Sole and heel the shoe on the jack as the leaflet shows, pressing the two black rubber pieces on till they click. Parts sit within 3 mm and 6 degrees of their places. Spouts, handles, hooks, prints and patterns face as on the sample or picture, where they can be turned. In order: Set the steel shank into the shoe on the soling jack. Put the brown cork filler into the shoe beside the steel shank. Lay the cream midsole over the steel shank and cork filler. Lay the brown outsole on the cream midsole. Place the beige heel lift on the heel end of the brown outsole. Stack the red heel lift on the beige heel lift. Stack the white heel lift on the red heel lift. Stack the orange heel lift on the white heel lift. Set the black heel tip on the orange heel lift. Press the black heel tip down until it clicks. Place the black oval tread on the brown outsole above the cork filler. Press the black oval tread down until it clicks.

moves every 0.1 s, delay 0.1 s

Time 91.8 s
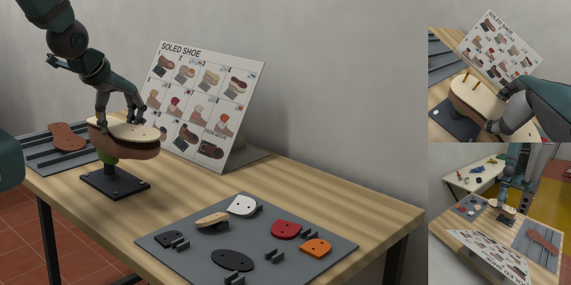C522 R448591506496600503572500569050t516512624i521576625m504578625e396468442

hold
R500500499
R501500499t499515499
hold
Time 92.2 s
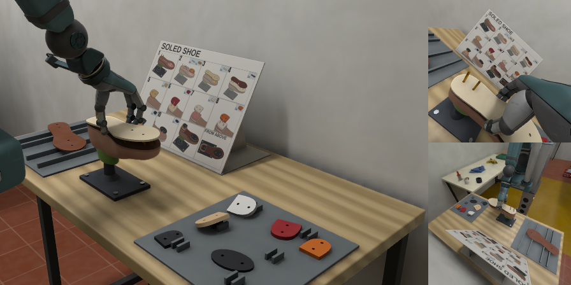C522 R448591505497600503572500569050t516512624i521576625m504578625e396468442

R501499500
hold
R500500500
hold
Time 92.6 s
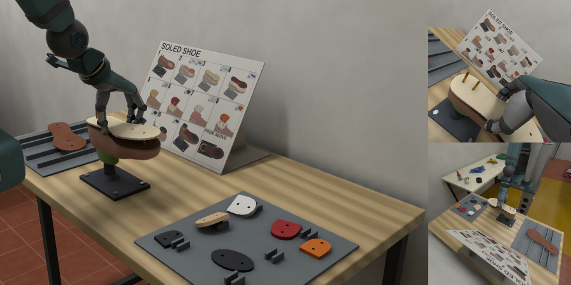C522 R448591506497600503572500569050t516512625i521576625m504578625e396468442

hold
hold
R500497500
R500495500499500501500
R500493500
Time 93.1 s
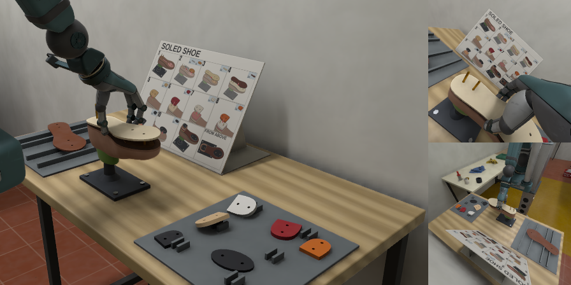C522 R448590506496600503572500569050t516512625i521576625m504578625e395468442

R500494499
R500496499
hold
hold
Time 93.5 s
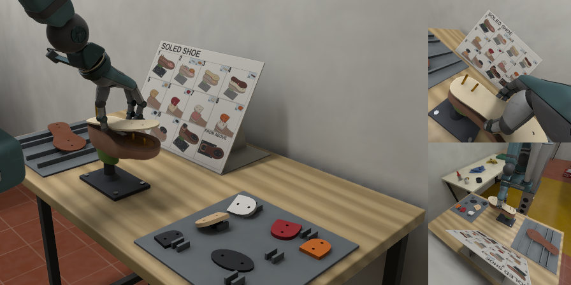C522 R448589506496600502572501569050t516512625i521576625m504578625e394467441

hold
R500500500499500501500
hold
hold
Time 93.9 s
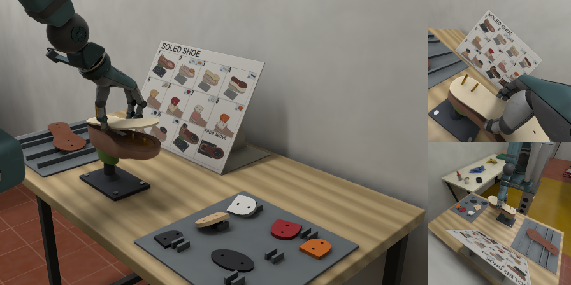C522 R448589506495600502572503569050t516512625i521576625m504578625e395467441

hold
R501500498t498514498
R501500497499500500500
hold
R502499499
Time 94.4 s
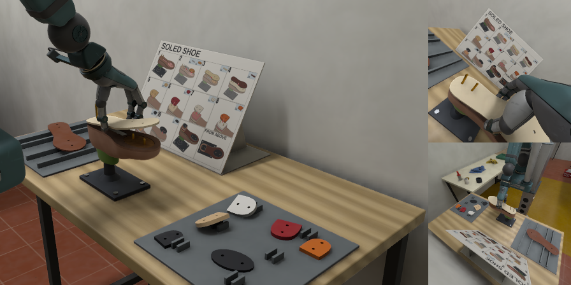C522 R448589505495600501572503569047t516514624i521576625m504576624e395467441

R501499501i500490499m500500501
hold
R499498501
R499498500
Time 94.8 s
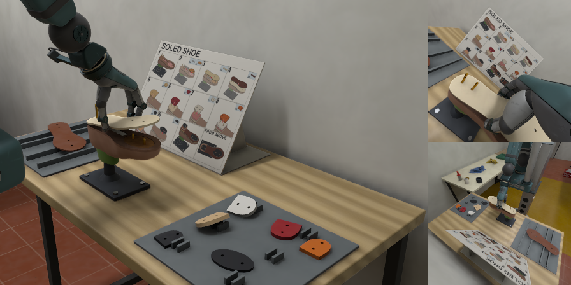C522 R448589505494600501572504569046t517514624i522575626m504575625e395467441

hold
R500499499
hold
hold
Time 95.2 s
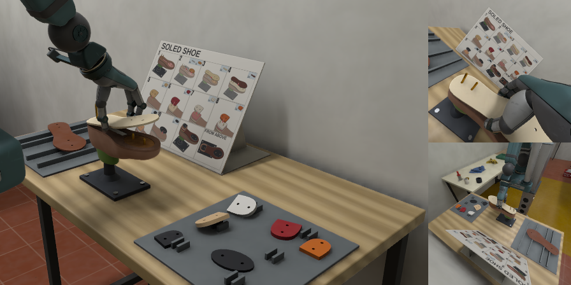C522 R448589505495600501572503569045t517515624i522576626m504575625e395467441

R500499500
R500499501
hold
hold
R500500501
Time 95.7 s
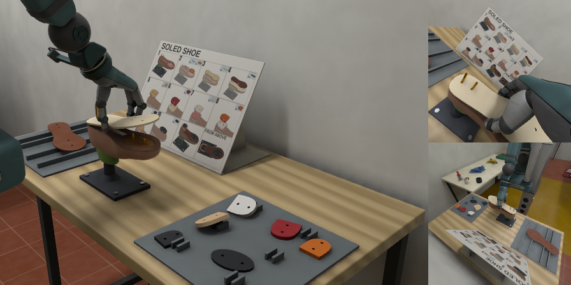C522 R448589505494600501572503569045t517515624i522576626m504575625e395467441

R500502501501500499500
R499504500
R499505500502500498500
R499505500
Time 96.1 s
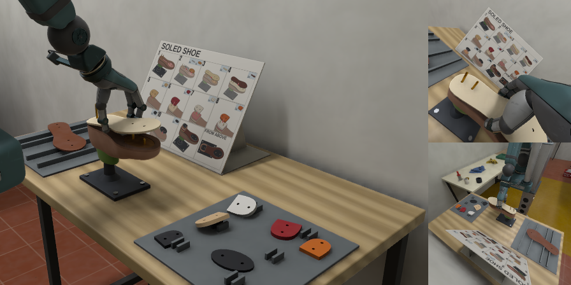C522 R448590505496600502573501569045t516515624i522575626m504575625e395468442

R499504501
hold
Rt497514498i499490498m500496499
hold
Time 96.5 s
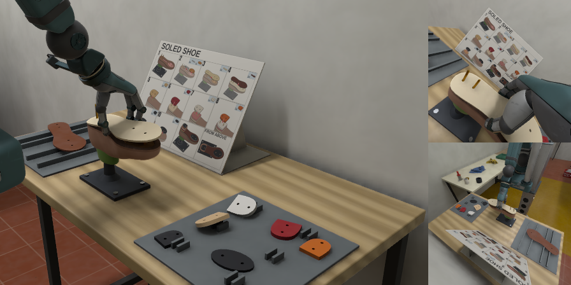C522 R448591505496600503573501569043t516516624i522574625m504574625e396468442

hold
R500500500501500500500
R500500499501501500500
R499500499501501500500
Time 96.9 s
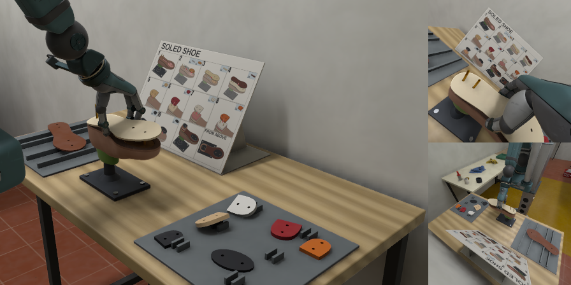C522 R448592505496600504573500568040t515517624i521573625m504571624e396468442

R499500499501501500500
hold
Rt498509499i500493499
Rt499503500i500498500
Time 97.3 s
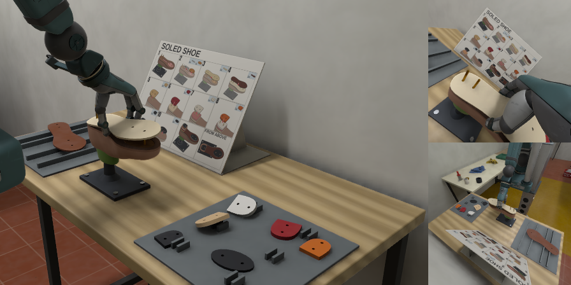C522 R448592505496600505574500567040t515517624i522573625m504571624e396468442

Rt500499500i500501500m500501500
Rt500497500i500503500m500504500
Rt500496500i500504500m500506500
Rt500492500i500510500m500512501
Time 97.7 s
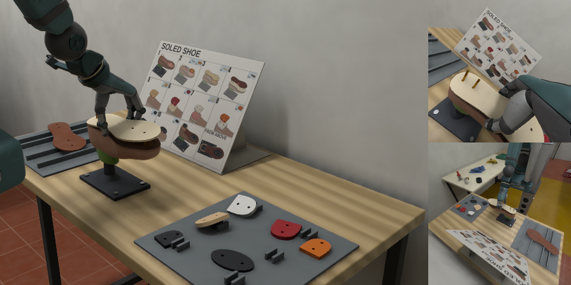C522 R448592505496600505574500567047t515513624i522577625m504575624e396468442

Ri499511500m500511501
Rt500497500i499506500m500510501
hold
Ri500499500m500500501
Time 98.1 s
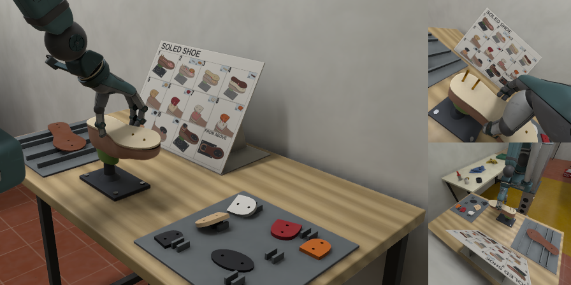C522 R448592505496600505574500568063t515508624i521586625m504586625e396468442

Rm500499500
Rm500498500
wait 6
R500494500
R500489500
R500486500
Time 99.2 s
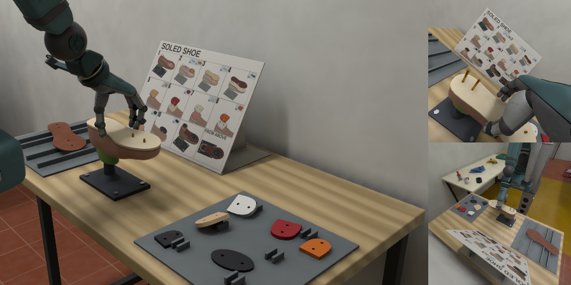C522 R447590505496600505574500568062t515508624i521585625m504585625e395467441

R501485499t500496500i500505500m500505500
R511481494500502500500
R521476489499504500500
R527473485499505499500t500498500i500501500
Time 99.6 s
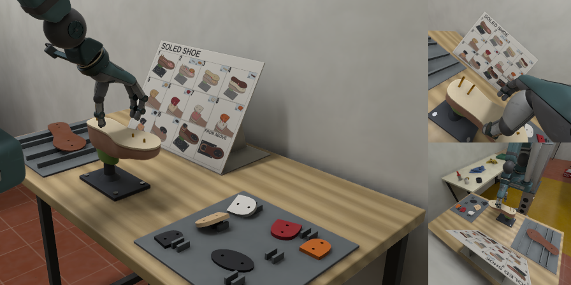C522 R450583503496600504575500566069t515505624i521589625m504589625e392465436

R526474485499505499500
R517483489
hold
hold
